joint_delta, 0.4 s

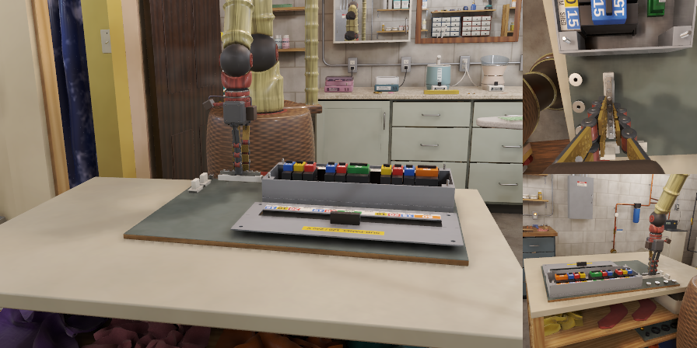R joints 15 5 41 107 0 27 -82, 454 -112 68, 0 0 -100, 92 -39 0, 9. Torso joints 277. Camera 1852 -234 410, -96 12 -25, 13 99 -3

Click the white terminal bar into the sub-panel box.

R428471445484499602572491
